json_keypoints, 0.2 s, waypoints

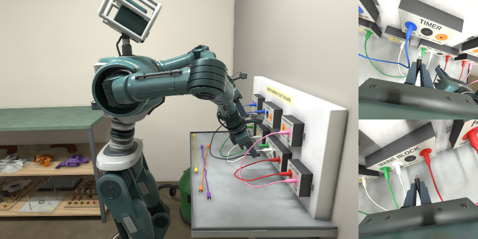R 510 -117 108, 51 14 -85, -5 -98 -19, 11. L 494 6 232, 51 -3 -86, 5 -100 6, 12. Base. Camera 263 -964 507, -4 96 -29, 100 3 -4
{"right": {"points": [448.7, -134.1, 209.7, 510.9, -102.1, 111.0, 509.2, -132.6, 105.0]}, "left": {"points": [432.9, 9.3, 334.9, 495.0, -10.0, 232.9, 493.6, 21.4, 230.9]}, "base": [0.0, 0.0, 0.000]}

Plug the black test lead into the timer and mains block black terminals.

{"right": {"points": [469.9, -132.2, 206.4, 531.0, -102.6, 106.9, 530.7, -122.3, 102.9]}, "left": {"points": [469.8, 11.0, 335.3, 531.9, -5.8, 233.5, 531.9, 14.6, 232.2]}, "base": [0.7, 0.1, 0.000]}
